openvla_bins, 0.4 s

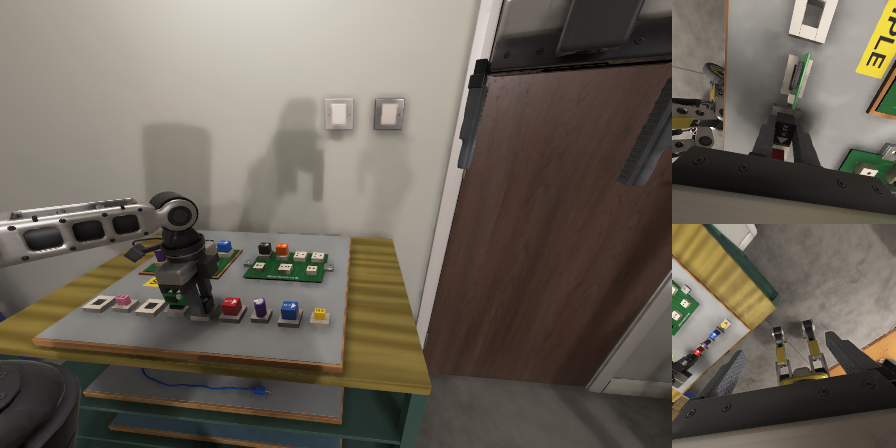R 188 -57 215, 0 91 42, 83 23 -50, 110. L -281 168 490, 0 91 42, 9 -41 91, 23. Base. Camera 405, 0 -91 -42

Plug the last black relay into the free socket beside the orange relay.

128 128 128 128 128 128 255 128 121 124 128 128 128 0 128 128 128
